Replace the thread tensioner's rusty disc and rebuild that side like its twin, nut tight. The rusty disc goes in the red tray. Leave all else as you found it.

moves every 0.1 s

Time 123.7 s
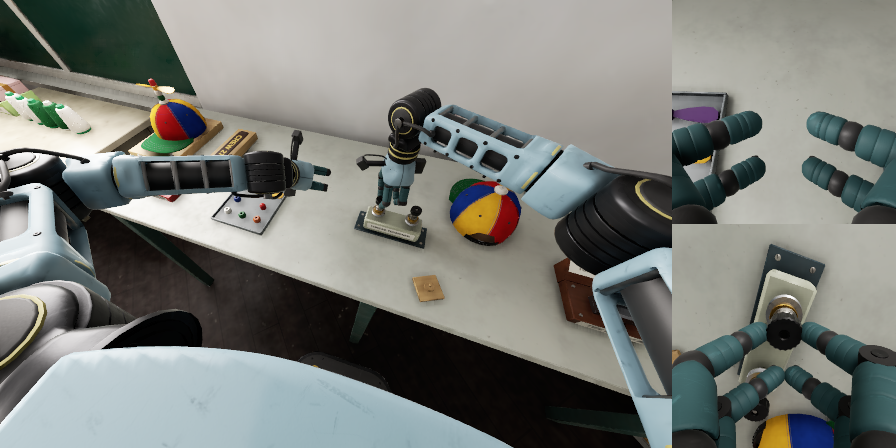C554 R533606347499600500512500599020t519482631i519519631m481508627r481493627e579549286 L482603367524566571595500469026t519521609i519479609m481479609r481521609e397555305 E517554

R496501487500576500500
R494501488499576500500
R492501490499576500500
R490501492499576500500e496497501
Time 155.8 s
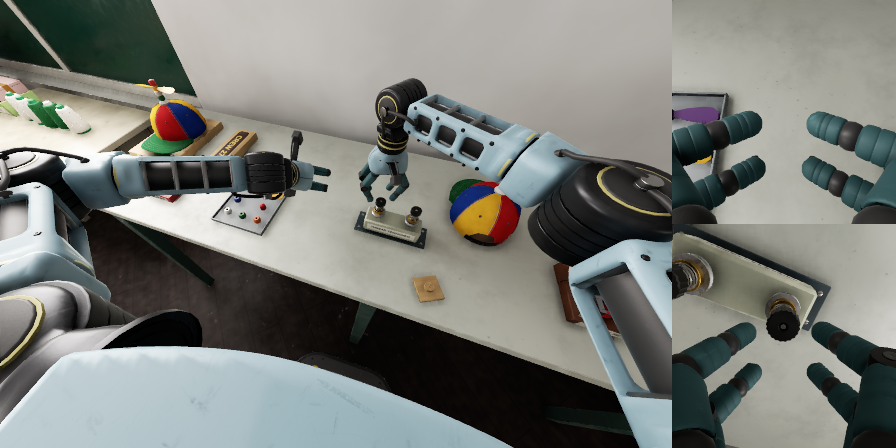C554 R528603353500600500400500495040t519472631i519528631m481527631r481473631e570546288 L482604367524566571595500469026t519521609i519479609m481479609r481521609e397554305 E517554

R513457494511500498500
R523453491517500497500
R535453488522500497500
R545457485525500496500
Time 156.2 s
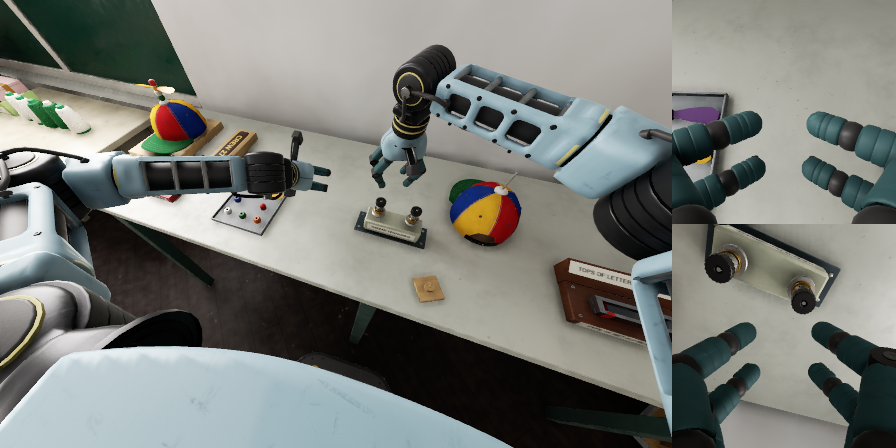C554 R535588351503598518400504495040t519472631i519528631m481528631r481472631e584538283 L482604367524566571595500468026t519521609i519479609m481479609r481521609e398554305 E517554

R551463483527500496500
R555469481528500495500
R557475480528500495500
R559480480527500495500
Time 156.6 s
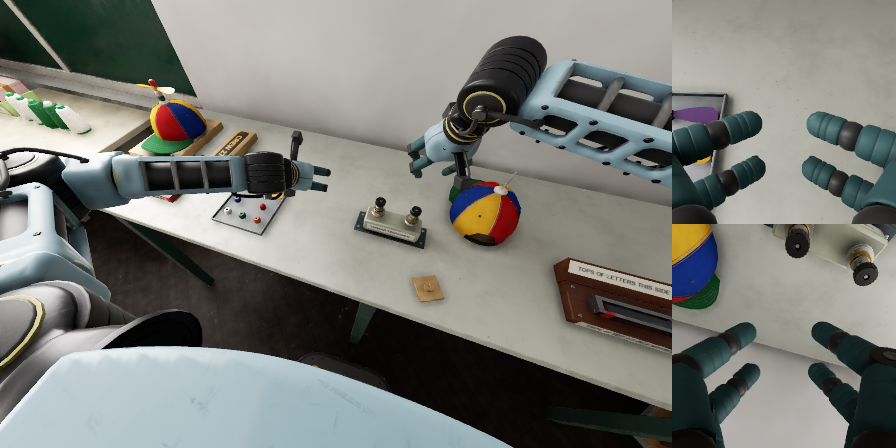C554 R553576346508587549401511498040t519472631i519528631m481528631r481472631e605533268 L482603367524566571595500468026t519521609i519479609m481479609r481521609e397554305 E517554

R558483481525500495500
R554488482521500496500
R545491485516500497500
R533495489511500498500
